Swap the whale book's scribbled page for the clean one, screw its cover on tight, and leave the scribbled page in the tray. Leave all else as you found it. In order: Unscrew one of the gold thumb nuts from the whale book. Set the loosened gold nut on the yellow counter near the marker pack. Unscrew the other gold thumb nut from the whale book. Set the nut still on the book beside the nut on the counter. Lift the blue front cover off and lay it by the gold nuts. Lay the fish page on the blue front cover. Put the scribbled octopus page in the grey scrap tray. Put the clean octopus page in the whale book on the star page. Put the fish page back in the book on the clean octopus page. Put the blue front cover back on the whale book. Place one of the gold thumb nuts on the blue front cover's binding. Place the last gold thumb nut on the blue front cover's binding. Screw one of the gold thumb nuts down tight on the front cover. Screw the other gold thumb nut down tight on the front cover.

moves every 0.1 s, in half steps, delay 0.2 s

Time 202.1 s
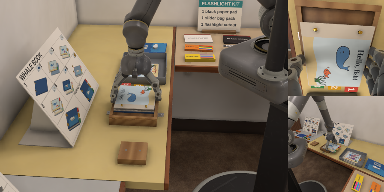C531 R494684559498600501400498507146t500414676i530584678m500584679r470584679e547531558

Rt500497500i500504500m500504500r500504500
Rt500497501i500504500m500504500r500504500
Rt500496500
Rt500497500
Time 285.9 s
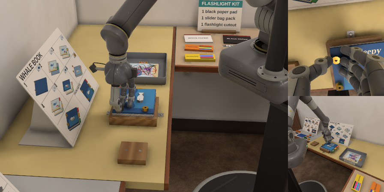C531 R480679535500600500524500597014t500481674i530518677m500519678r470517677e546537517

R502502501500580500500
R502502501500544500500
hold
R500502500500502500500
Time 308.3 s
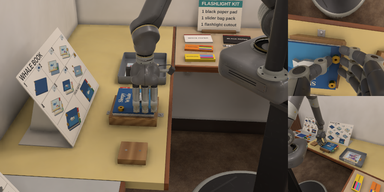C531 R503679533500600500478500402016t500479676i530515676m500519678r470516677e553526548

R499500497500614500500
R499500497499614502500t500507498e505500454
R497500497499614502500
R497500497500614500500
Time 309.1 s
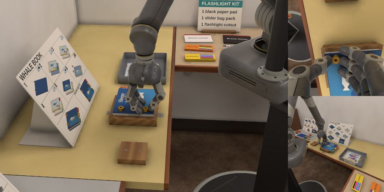C531 R503679533501600500404501529016t500480676i530515676m500519678r470516677e554525533

R500500500499616502500i500501500
R500500500499616502500
R500502500502612501500m500494498e507514444
R500502500502612501500i500500501
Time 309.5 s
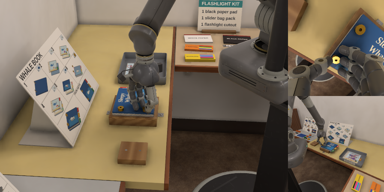C531 R503679533500600499463501593016t500480675i530515676m500519678r470516677e556527524

R502500501500612500500
R502500501500612500500t500506498i500499500m500493497r500499500
R502500501500612500500
R503502499500612500500t500504499m500495498e508528438
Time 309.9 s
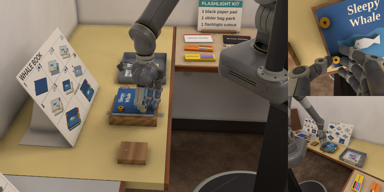C531 R503679533500600500557500582015t500480675i530516677m500519678r470516677e558531510

R501502498500614500500t500501500m500499500r500501500
R501500498501606498500t500499500i500502500m500501500
R501500498501564498500t500498500i500503501m500502500r500503500
Rt500497500i500504501m500503500r500503500
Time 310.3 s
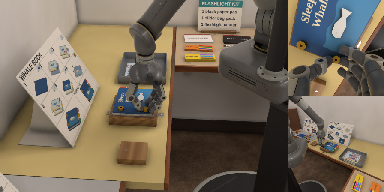C531 R503679533500600500599500510017t500479676i530515677m500520678r470516677e560537497

Rr500503500
R501500503i500502500
hold
Ri500503500r500502501
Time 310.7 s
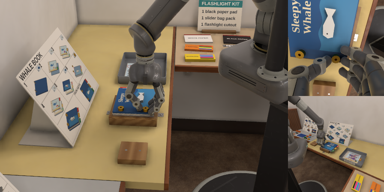C531 R503679533500600500600500502022t500477676i530519678m500522678r470519677e560538495

R500500500t500499500r500502501
Rr500502501
hold
Ri500501500r500502500
hold
Rr500501500
R499498502500474500500
R499498502500428500500
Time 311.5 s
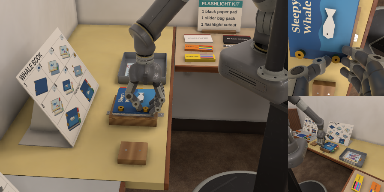C531 R504679533500600500600500502023t500476676i530522678m500522678r470522678e560538495

R499498502500396500500
R499498502500388500500
R500498500500388500500
R500498500500388500500
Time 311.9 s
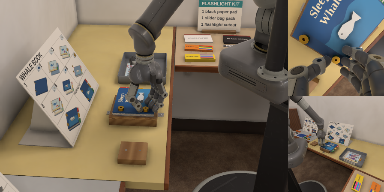C531 R503679533500600500582500557023t500476676i530522678m500523678r470522678e559534502

R499500502498388499500
R499500502498386499500
R498498499500388500500
R501498498500388500500
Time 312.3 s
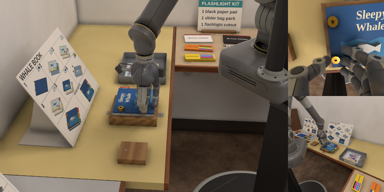C531 R503679534500600500508500600023t500476676i530522678m500523678r470522678e557529515

R498500499498388499500
R499500502498388499500
R500500500500388500500e496494538
R501500498500388500500
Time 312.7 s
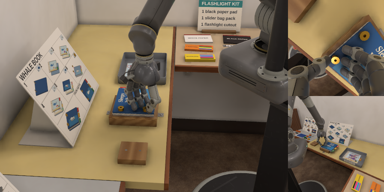C531 R503679533500600500428500570023t500476676i530522678m500523678r470522678e555526526

R501500498500388500500
R500500500500388500500
R500500500500388500500
R501500498498388499500
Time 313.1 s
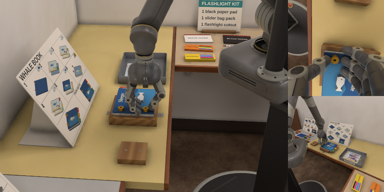C531 R503679533500600500401500489023t500476676i530522678m500523678r470522678e554525535

R501500498498388499500e495502535
R500500500500388500500
R501500498500388500500
R502500501500388500500
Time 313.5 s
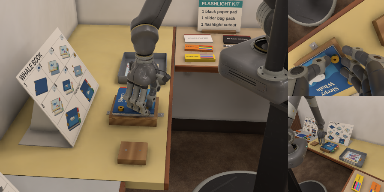C531 R503679533500600500455500411024t500475676i530522678m500523678r470522678e553525545

R502500501500388500500
R502502501500388500500
R502504501500388500500t500505500i500496500m500495500r500496500
R502502501500388500500
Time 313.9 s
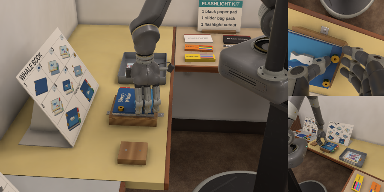C531 R503679533500600500540500408024t500475676i530522678m500523678r470522678e552526555

R502500501500414500500i500496500r500496500
R500500500500460500500t500501499i500501500m500500499r500501500
Rt500504498i500500499m500498498r500500499
Rt500507497i500499499m500496498r500499499
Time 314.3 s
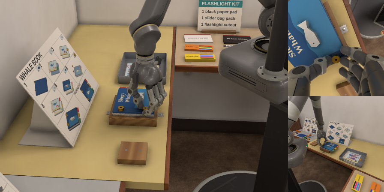C531 R503679533500600500586500449018t500478676i530519678m500520678r470519678e551528561

Rr500498499
R502500501500528500500i500498500m500495499r500498500
R501500498500574500500t500506498i500498500r500498500e504492467
R501500498500604500500
R501500498500612500500m500494499
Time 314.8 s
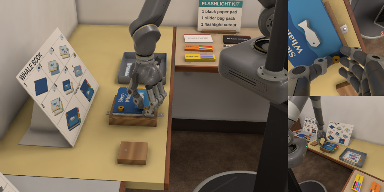C531 R503679533500600500581500441016t500480675i530518677m500520678r470518677e551528560

R501500498500614500500i500499500r500499500
R501500498500614500500t500507498
R500500496500614500500
R499500497500614500500i500499500r500499500
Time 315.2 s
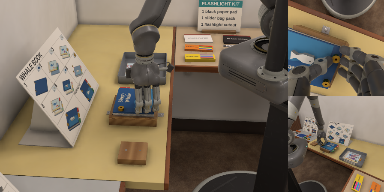C531 R503679533500600500511500401015t500480675i530517677m500519678r470517677e552526551

R499500497500614500500e502496455
R499500497500614500500
R497500497499614502500
R497500497499614502500t500504499i500502500m500498499r500502500
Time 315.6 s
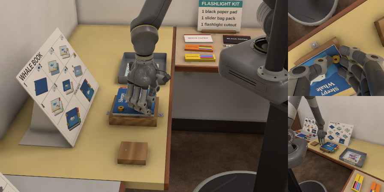C531 R503679533500600500430500428015t500480675i530516677m500518678r470516677e553525543

R497500497500614500500
R497502497500612500500
R496500498499612502500
R496500498501614503500e507508449
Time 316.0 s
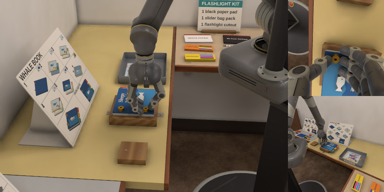C531 R503679534501600500400501509016t500479676i530517677m500518678r470517677e554525534

R498502499502614501500m500497499
R498500499500614500500
R499500502500614500500
R500502500502612501500
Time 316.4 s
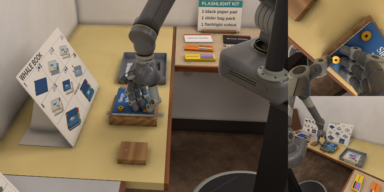C531 R503679533500600500443500582016t500480675i530517677m500519678r470517677e555527524

R500502500502612501500
R502502501500612500500
R502500501500614500500t500503499m500496499e508522442
R502502501502614501500
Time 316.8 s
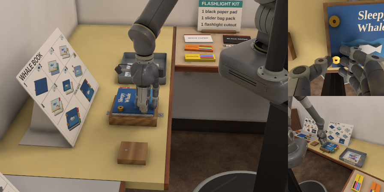C531 R503679533500600500527500596015t500480675i530517677m500519678r470517677e557529514

R503502499502612501500t500501499m500498499
R501500498500612500500t500501500m500501500
R500502500500586500500t500498500i500502500m500502500r500502500
R500502500500540500500t500497500i500503500m500503500r500503500
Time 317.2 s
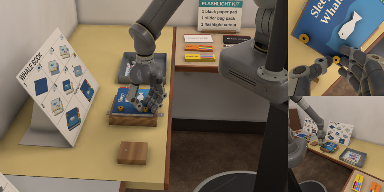C531 R503679533500600500592500540015t500480675i530517677m500519678r470517677e559535501

Ri500502500r500502500
hold
hold
R502498501500450500500t500499500i500502500r500501500
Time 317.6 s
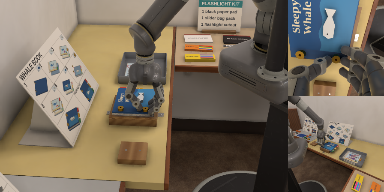C531 R503679533500600500600500501021t500477675i530520677m500522678r470520677e560538496

R502496501500402500500t500499500i500502501r500502501
R499496502500388500500t500499500i500502501
R499498502500388500500r500502501
R500500500500388500500t500499500
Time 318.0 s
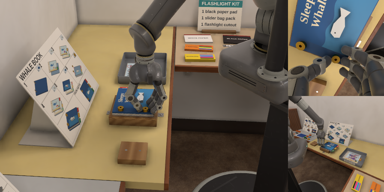C531 R503679533500600500592500538022t500477675i530521677m500522678r470520677e559534501

R500500500500388500500i500501500
R497498501500386500500
R498498499500386500500
R500500500500388500500
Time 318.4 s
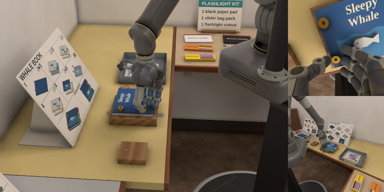C531 R503679533500600500519500598023t500476675i530522678m500522678r470522678e557528516

R500500500500388500500e495492541
R500500500498388499500
R498500499498388499500
R497498501500388500500
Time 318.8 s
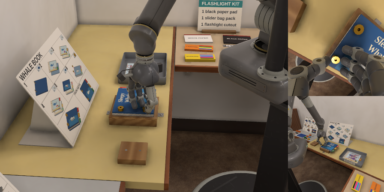C531 R503679533500600500445499583023t500476675i530523678m500522678r470522678e556526524

R500498500500388500500
R501500498500388500500
R501500498500388500500
R501500498500388500500
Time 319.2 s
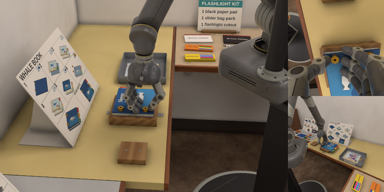C531 R503679533500600500400500499023t500475675i530523678m500522678r470522678e554525536

R503500499500388500500e495500531
R502500501501388498500
R500500500500388500500
R500500500500388500500
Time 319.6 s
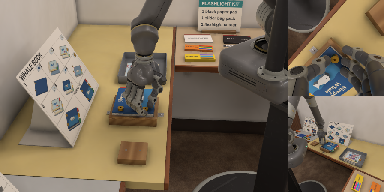C531 R503679533500600500429500430023t500475675i530523678m500522678r470522678e554525542

R504500500500388500500
R503502499500388500500
R502504501500388500500t500503500i500496500m500496500r500496500
R499502502500388500500t500504500m500495500
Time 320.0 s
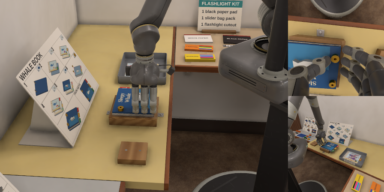C531 R503679533500600500519500402023t500475675i530523678m500522678r470522678e552526553

R502500501500396500500i500495500m500496500r500496500
R502500501500438500500t500501500i500499500m500499500r500499500e499506517
R500500500500480500500t500504498i500499499m500499499r500499499
Rt500507498i500498499m500497499r500497499
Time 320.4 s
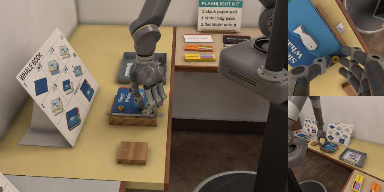C531 R503679533500600500584500445017t500478676i530518678m500519678r470518678e551528560

hold
R502500501500508500500t500503499i500499500r500499500
R503500499500550500500m500496499
R501502498500594500500
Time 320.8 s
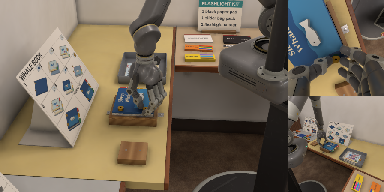C531 R503679533500600500586500448015t500480675i530517677m500519678r470516677e551528560

R500502500500610500500
R500500500498612499500
R500500500498614499500m500498499
R501502498500614500500e503496453
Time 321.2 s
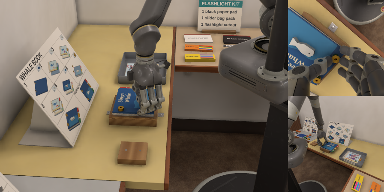C531 R503679533499600500542501409015t500479675i530517677m500518678r470516677e552527554

R499500497500612500500
R499500497500612500500
R500502500500614500500t500504499
R500502500500614500500m500499500
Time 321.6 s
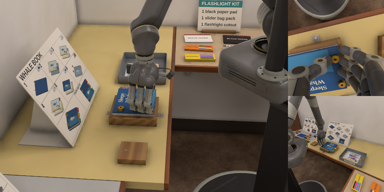C531 R503679533500600500457500410015t500479675i530517677m500518677r470516677e553525546

R499502497500612500500
R498502499500612500500
R498502499500612500500e503504453
R498502499499612502500
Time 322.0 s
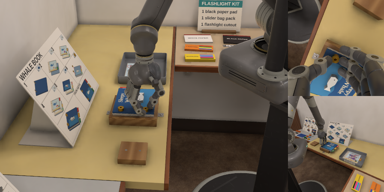C531 R503679533500600500403500477014t500480675i530517677m500517677r470516677e554525537

R498500499499612502500
R499500502500614500500
R500502500500614500500m500498499
R500502500502604501500
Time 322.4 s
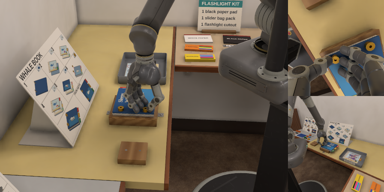C531 R503679533500600500420500560014t500480675i530517677m500518678r470516677e555526528

R499502502502562501500
R497502501500520500500t500502500
hold
hold
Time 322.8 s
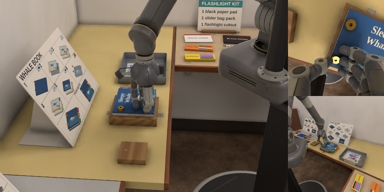C531 R503679533500600500480500598014t500481675i530517677m500518677r470516677e556528520

R500502500500548500500
R502504501500588500500
R500504500502562501500e503512464
Rm500497499r500499500
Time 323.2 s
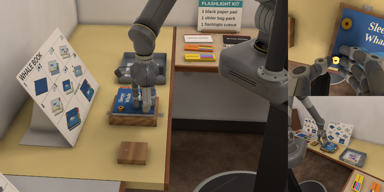C531 R503679533500600499506501600014t500481675i530517677m500518677r470516677e557529516

R500502500500502500500
hold
R502502501500506500500i500499500m500496499
R502502501500548500500
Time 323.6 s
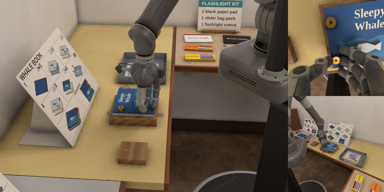C531 R503679533500600500524500597014t500481675i530517677m500518677r470516677e557529514

R502504501500582500500
R500504500500560500500
R500502500
R500502500501502498500
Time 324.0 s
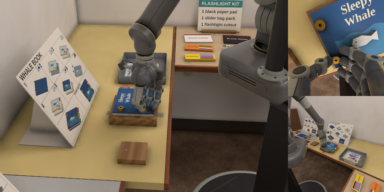C531 R503679533500600500555500583014t500481675i530516677m500518677r470515677e558531510

hold
hold
R503504499500548500500
R503504499500588500500
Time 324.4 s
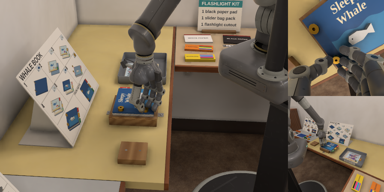C531 R503679533500600500563500577014t500481675i530516677m500518677r470515677e558532508

R503502497500562500500
hold
R500504500500502500500
hold
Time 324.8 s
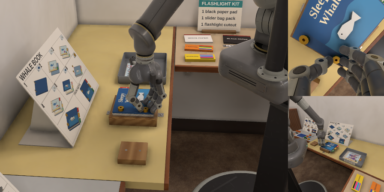C531 R503679533500600500590500545014t500481675i530516677m500519677r470515677e559534502

R500502500500506500500
R502502501500548500500
R501504498500584500500e507530450
R502504496500560500500
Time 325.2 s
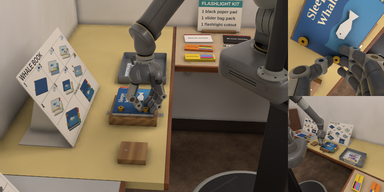C531 R503679533500600500591500541014t500481675i530516677m500518677r470515677e559534502

R501502498500520500500
hold
hold
Rm500497499
